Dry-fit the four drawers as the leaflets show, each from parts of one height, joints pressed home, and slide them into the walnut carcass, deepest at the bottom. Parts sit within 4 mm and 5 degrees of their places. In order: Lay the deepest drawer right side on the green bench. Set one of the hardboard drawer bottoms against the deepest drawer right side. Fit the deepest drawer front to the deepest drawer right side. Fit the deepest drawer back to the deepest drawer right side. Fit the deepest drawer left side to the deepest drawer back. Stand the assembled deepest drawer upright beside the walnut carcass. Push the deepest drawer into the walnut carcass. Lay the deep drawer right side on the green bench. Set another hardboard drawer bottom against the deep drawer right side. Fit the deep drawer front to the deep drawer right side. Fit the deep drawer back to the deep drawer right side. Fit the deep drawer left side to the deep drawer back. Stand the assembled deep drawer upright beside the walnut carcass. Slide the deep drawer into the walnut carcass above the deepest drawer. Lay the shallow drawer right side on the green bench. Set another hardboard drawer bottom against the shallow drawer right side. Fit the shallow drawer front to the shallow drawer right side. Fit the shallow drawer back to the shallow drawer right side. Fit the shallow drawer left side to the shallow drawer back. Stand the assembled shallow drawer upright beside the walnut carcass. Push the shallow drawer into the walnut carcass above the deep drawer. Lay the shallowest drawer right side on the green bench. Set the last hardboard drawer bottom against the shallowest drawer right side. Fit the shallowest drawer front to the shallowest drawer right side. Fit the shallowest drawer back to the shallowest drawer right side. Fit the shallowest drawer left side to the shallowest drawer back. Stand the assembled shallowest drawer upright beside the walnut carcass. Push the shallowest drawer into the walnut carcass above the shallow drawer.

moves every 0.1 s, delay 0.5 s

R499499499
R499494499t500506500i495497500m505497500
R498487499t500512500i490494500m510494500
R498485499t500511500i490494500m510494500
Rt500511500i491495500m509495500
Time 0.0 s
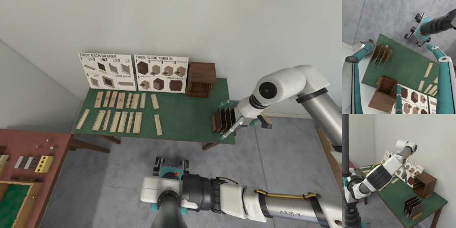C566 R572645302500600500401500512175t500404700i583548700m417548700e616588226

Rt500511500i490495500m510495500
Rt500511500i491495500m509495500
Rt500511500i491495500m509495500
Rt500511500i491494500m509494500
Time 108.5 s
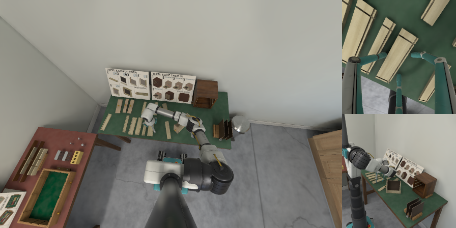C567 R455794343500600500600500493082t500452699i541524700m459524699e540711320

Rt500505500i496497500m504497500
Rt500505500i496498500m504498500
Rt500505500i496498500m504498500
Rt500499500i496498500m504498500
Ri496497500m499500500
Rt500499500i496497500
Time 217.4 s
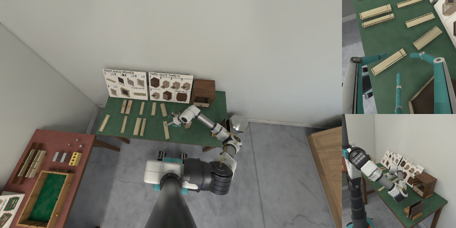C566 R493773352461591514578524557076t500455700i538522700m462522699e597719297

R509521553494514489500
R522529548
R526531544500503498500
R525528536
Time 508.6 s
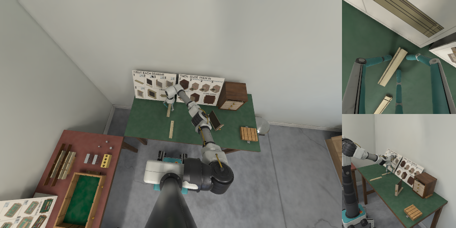C567 R498795397500600500599500488050t500468700i527516699m472516699e550702326

Ri496497500m499500500
Rt500500499i496497500
Ri495497500
Ri499499500m500499500
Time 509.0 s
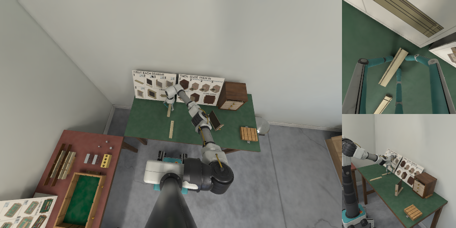C567 R498794397499600500599501488039t500475700i523513700m478513699e550702326

Rt500512497i488493496m513492496
Rt500522494i477486491m525485491
Rt500528490i470480486m530481487
Rt500527491i477481488
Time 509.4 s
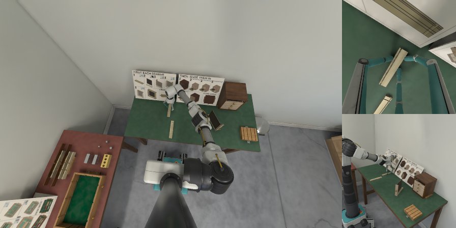C567 R498794397500600500599501488038t500474699i520512700m478513699e550702326

R499495499t500529490i483481490m516482491
R499486499t500528491i483480490m516481491
R499477499i482481490m517482491
R500470499
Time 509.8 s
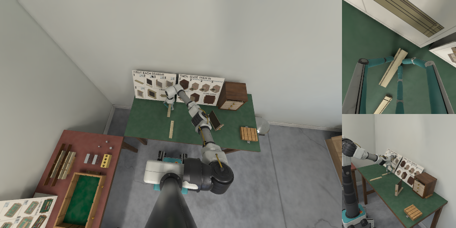C567 R497794397500600500599500488019t500476699i504511696m495511695e550702326

R500474499
R500483499
hold
Ri483480489m518481489
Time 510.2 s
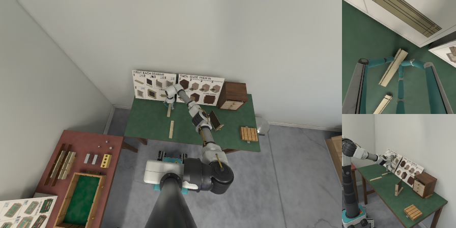C567 R497791397499600500599501489019t500477698i503511696m495511696e551701326

hold
hold
B500497500
B500488500
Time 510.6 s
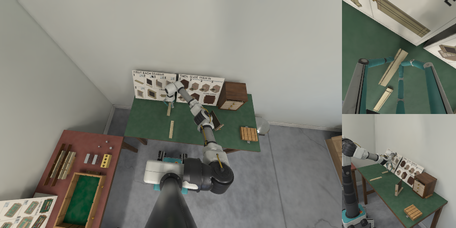C567 R498785397499600500599501488019t500477698i503511696m495511696e554699327

B501475500
B501462500
B501452500
B501444501
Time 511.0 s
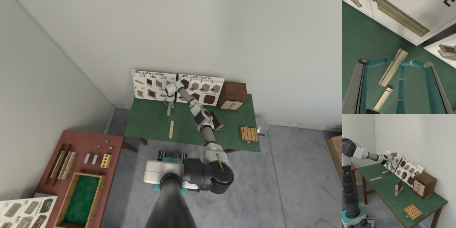C567 R498785397500600500599500488019t500477698i503511696m495511696e554699327

B502438501
B502436500
B501437500
B501440501
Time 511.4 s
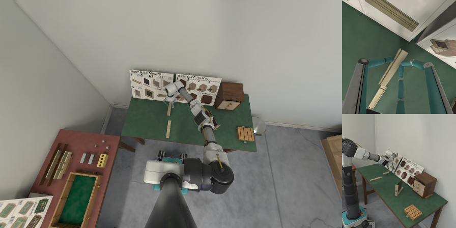C567 R502785396500600500599500488019t500477698i503511696m495511696e560700326

R496498499 B501445501
B501452500
B501462500
B501473500
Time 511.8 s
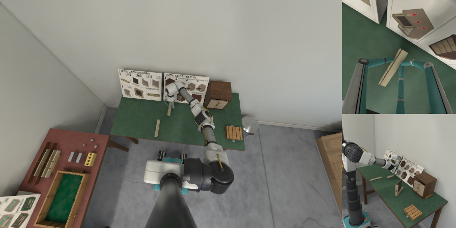C567 R498785396499600500599501488019t500477698i503511696m495511696e555700327

B500486500
hold
hold
hold
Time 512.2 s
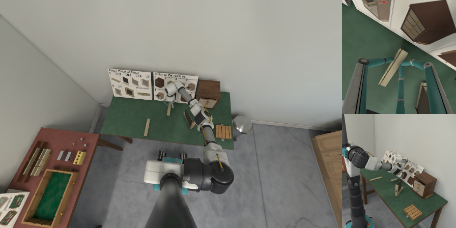C567 R495784397499600500599501488019t500477698i503511696m495511696e550699327

hold
hold
hold
hold
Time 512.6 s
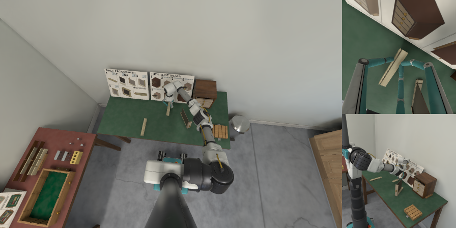C567 R494784397499600500599501488019t500477698i503511696m495511696e549699328

hold
hold
R499497499501499500500
R501490497506494503500t500529490i481478487m521480487
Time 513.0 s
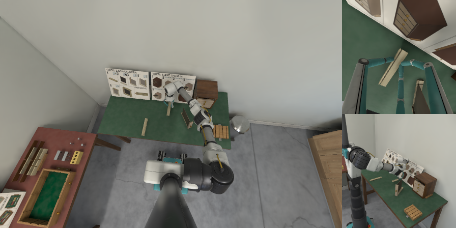C567 R498785397500600500599500488019t500477698i503511696m495511696e554699327

R504481495512487506500
R509468491518481511500i480477487m522480487
R511457488523478514500
R513448486526477515500
R514442485528479516500m520480488
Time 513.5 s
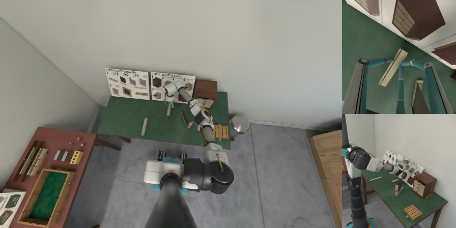C567 R498784397499600501599501489019t500477698i503511696m495511696e555700327

R513439484528481516500e572505458
R514439484528484515500e565504454
R514439484529487514500
R514440485530489513500
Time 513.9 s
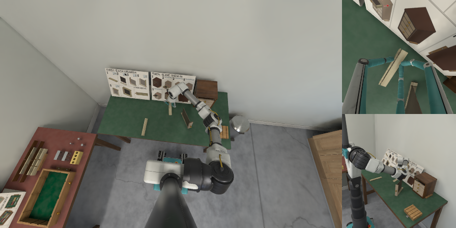C567 R500773396485597521598513512018t500477698i503511696m496511696e581704319

R515441484531492513500
R517444483533494513500
R518451481534498513500
R518460480533502512500
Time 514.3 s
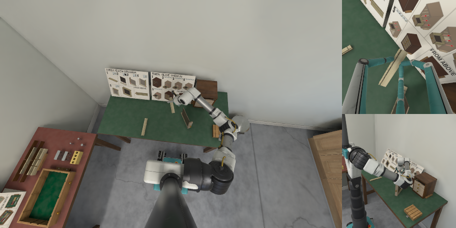C567 R503753393462581545590521538018t500477698i503511696m495511696e603705305

R516475480529506511500
R514488482525508509500
R512497483521510507500
R511505485518511504500e464561431
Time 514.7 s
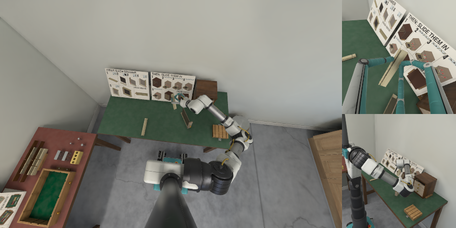C567 R507731390447553566583517553018t500477698i503511696m495511696e619705287

R512513486514513502500e443571423
R513520486512515500500e427569418
R514524487511515499500e422557422
R513527488509514497500e431539435
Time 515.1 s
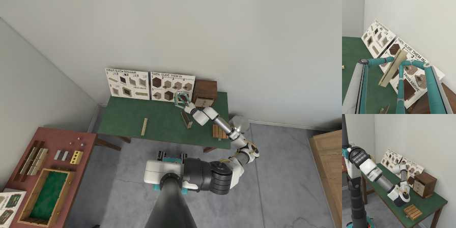C566 R513721385447522582585509552018t500477698i503511696m495511696e620716267

R510529491506511497500e447524451
R506523494504507497500e468512470
Re484505485
hold
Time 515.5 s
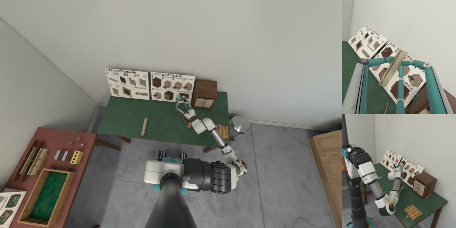C566 R518724381458506591591504541018t500477698i503511696m495511696e599738243

hold
hold
R503499501500501501500
R508499503500502501500
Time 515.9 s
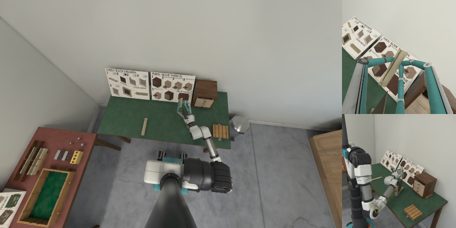C566 R522732379469501595595498531018t500477698i503511696m495511696e586744231

R511499504501503501500
R512499504501503501500
R512499504i481476486e498500498
R511499504500502501500e498500498
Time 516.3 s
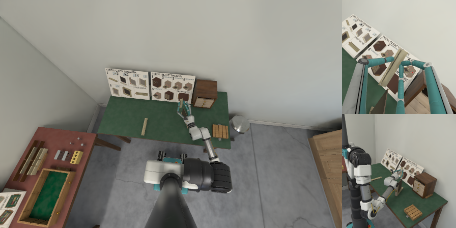C566 R523733379470500595595498530018t500477698i503511696m495511696e585744230

R508499502
hold
hold
hold
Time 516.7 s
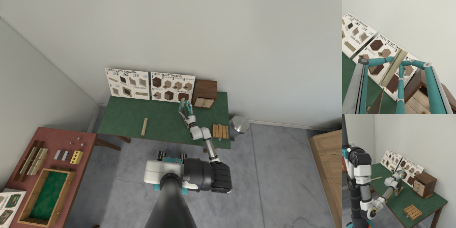C566 R527733381473499596596499527018t500477698i503511696m495511696e584745230

hold
R499501498500501499500
R500503496
R501505495
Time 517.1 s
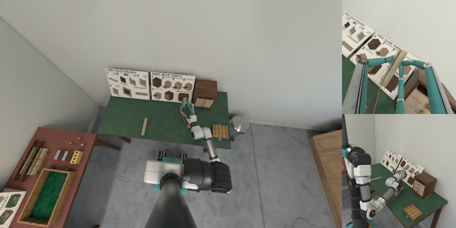C566 R530733382474499596596500526018t500477698i503511696m495511696e584745230

R501505494e501499493
R501507495e501499493
R500508495e501499494
R500511496e503498495
R500513496e504498496
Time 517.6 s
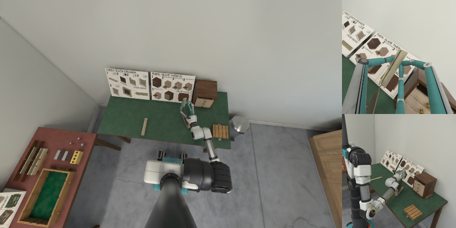C566 R530734381474499597597499526018t500477698i503511696m495511696e583745228

R500516497e504497497
R500518497e505497498
R499518498
R500517498
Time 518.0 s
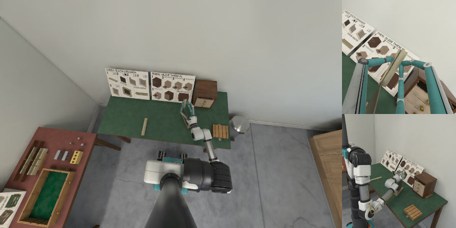C566 R531737380475499597597499525018t500477698i503511696m495511696e583745226

R499512499
R499507499
hold
hold
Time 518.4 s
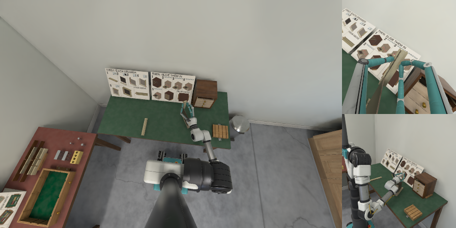C566 R531742379474499597597499526018t500477698i503511696m495511696e583744226

R499499499
hold
Rt500515496i489488494m510490495
Rt500501500i500500501m501500500
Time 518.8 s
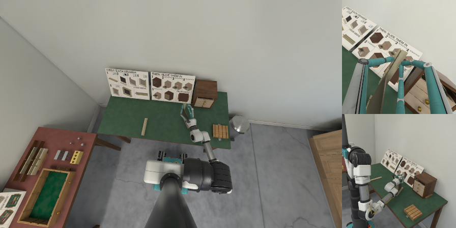C566 R531746379475499597597499525018t500477698i503511696m495511696e584744226

Rt500499500i501500500m499500500
Rt500498500i501501500m499501500
Rt500498500i502501500m499501500
Rt500498500i502501500m498501500
Rt500497500i503501500m497501500
hold
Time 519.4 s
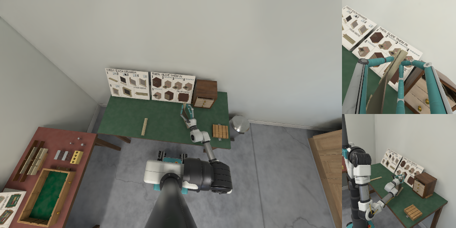C566 R531747379475499597597499525021t500476699i505512697m494512696e584744226

Ri510502501m491502501
Rt500500501i512501502m489501502
Rt500502500i511500502m490500502
Rt500502501i506500502m494500502
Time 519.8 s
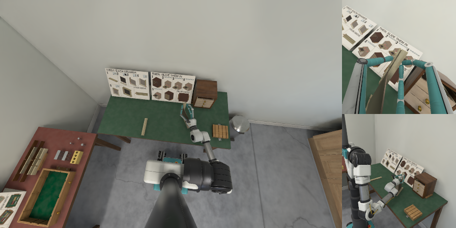C566 R531747379475499597597499525026t500473699i507513697m492513696e584744226

R500496496500500499500t500501500i504500501m497500501
R502492490499499497500
R504488487497495492500m499500500
R504485490495491484500
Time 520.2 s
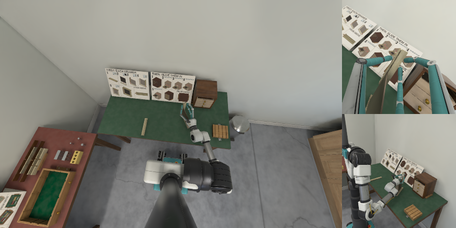C566 R531747379475499597597499525038t500472699i519514698m481514698e584744226

R503485497493486476500e552478520
R501485503491482469500e562470536
R499485506491480465500e568462551
R499485506491479463500e568454560
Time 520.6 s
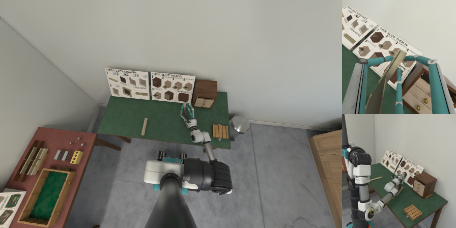C566 R532745376473501596596496527041t500473699i523514699m478514699e586743224

R498486506492479463500e564445568
R499486507491479463500e552444571
R498485507491478463500e536449571
R497485507489478463500
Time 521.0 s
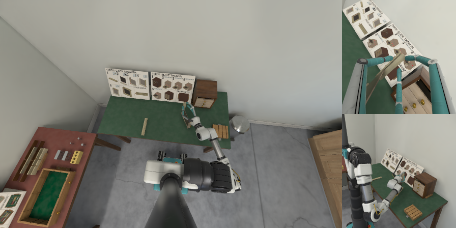C566 R532741376460521589584470545041t500473699i523514699m477514699e604735234

R496485507488478464500
R494484507487478466500
R494484508485479468500
R493484508483480469500
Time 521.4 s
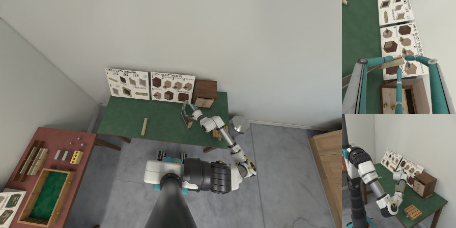C566 R530739378454548575552445566041t500473699i523514699m477514699e621719257

R493485509480481470500
R493486509478483472500
R493487508476485475500
R493488508474488477500e457453563
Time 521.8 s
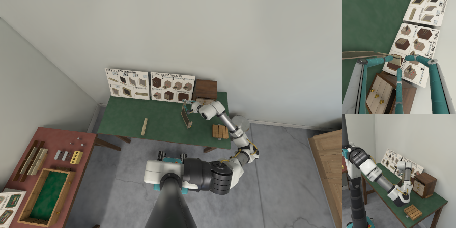C566 R530736379462574556509443582041t500473699i523514699m477514699e620708281

R493490507475491481500e460449554
R495491506478495485500e467452542
R497494504485498490500e476466527
R499496501492499495500
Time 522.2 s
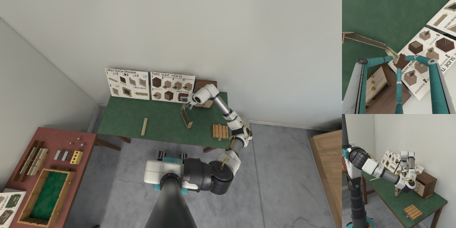C567 R529734380481594529476467591041t500473699i523514699m477514699e608696307

hold
hold
R499499499
hold
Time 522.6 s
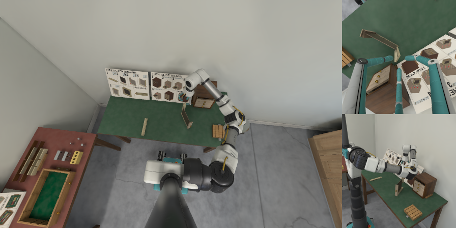C567 R529732380498600502465497593041t500473699i523514699m477514699e596681322

Rt500502500i498498500m501499500
R498504499t500504500i496497500m503497500
R497509499t500504500e502497500
R497514499500500499500t500504500i497498500m503498500e503497499
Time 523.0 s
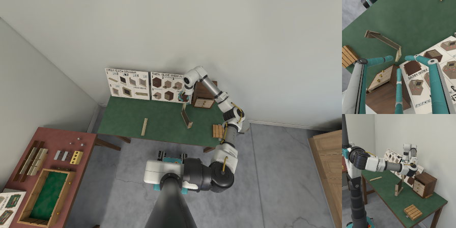C567 R530731381500600500464500593041t500473699i523514699m477514699e595679323

R498514499t500503499i495497499m504498499e504496499
R498513499t500511497i485491495m515492496e504498498
R499512499t500501500i498499500m502499500e504498498
R499508499t500507499i492496498m508495498
Rt500495502i508505503m493504503
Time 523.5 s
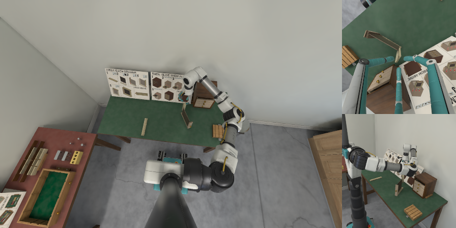C567 R529734381500600500464500593032t500478699i519511699m480511699e595679323

hold
Rm493504502
hold
hold
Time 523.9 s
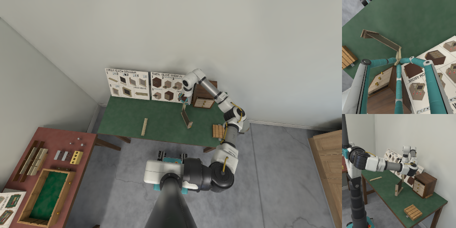C567 R529739381501600500464500593015t500484698i511506698m488507697e596678323

Rt500505500i496497500m505497500
Rm504498500
Rt500505500i495497500m505498500
Rt500505500i495498500m505497500
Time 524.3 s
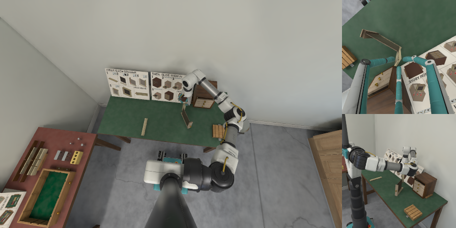C567 R529739381500600500464500593028t500480699i517510700m482510700e596678323

Rt500505500i495498500
Rt500500499i495497500m504497500
Rt500499500i495497500m505497500
Ri500499500m505497500
Ri499499499m501499499
